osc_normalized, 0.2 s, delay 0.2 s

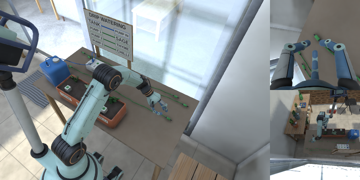R 509 -230 850, 3 -72 -70, -2 70 -72, 30, tips 0 -23 147, 20 11 147, -20 12 147. Base. Camera -137 -432 1855, 53 35 -77, 55 -83 0

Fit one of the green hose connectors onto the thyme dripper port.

[0.001, -0.052, -0.049, 0.000, 0.000, 0.000, 0.96, 0.000, 0.049, -0.020, -0.058, -0.035, -0.029, 0.060, -0.035, -0.029, 0.000, 0.000, 0.000]
